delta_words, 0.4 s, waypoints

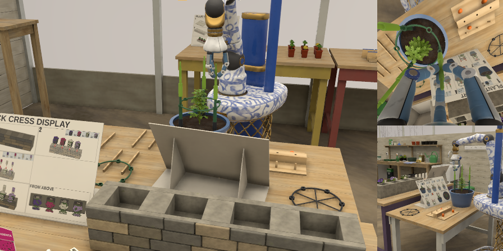R 106 387 1457, 3 100 0, 35 -2 -94, 9, tips 0 -11 147, 13 7 147, -11 6 147. Base. Camera 769, 0 39 92, 100 0 0

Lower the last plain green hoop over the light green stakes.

R up 40 tipleft 1 open 34t500479500i516509500m483510500 B500500500
